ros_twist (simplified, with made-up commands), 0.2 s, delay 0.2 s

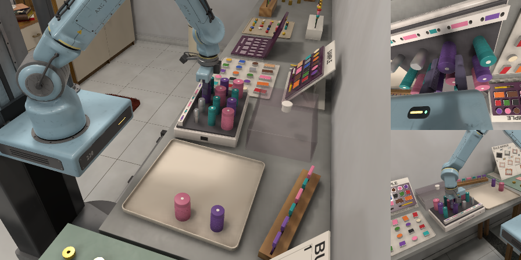R 416 338 99, 1 0 -100, -7 100 0, 29. Camera 692 -574 633, -26 75 -61, 94 33 0

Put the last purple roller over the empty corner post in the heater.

twist: {linear: {x: 0.000, y: 0.000, z: 0.000}, angular: {x: 0.00, y: 0.00, z: 0.00}}
gripper: {position: 0.040}
